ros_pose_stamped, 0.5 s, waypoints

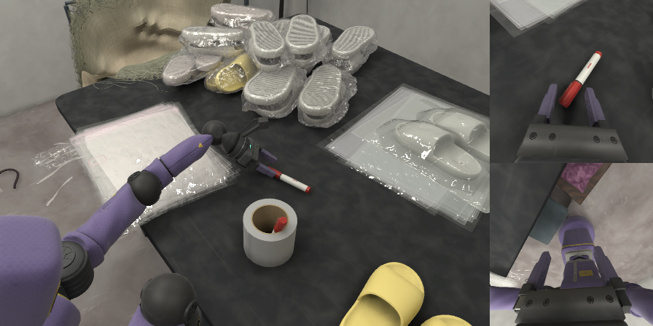R 393 15 135, 0 0 -100, 0 -100 0, 68. L 480 555 33, 83 1 -56, 2 -100 0, 44. Camera 518 -190 744, -11 72 -69, 99 13 -1
right_pose: {position: {x: 0.3935, y: 0.0151, z: 0.1352}, orientation: {x: 1.000, y: 0.001, z: -0.001, w: 0.002}}
right_gripper: {position: 0.0680}
left_pose: {position: {x: 0.4804, y: 0.5550, z: 0.0329}, orientation: {x: -0.884, y: -0.010, z: -0.467, w: 0.003}}
left_gripper: {position: 0.0435}

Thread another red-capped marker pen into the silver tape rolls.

right_pose: {position: {x: 0.3936, y: 0.0153, z: 0.1351}, orientation: {x: 1.000, y: 0.001, z: -0.001, w: 0.002}}
left_pose: {position: {x: 0.4853, y: 0.5554, z: 0.0135}, orientation: {x: -0.884, y: -0.005, z: -0.468, w: 0.000}}
left_gripper: {position: 0.0335}
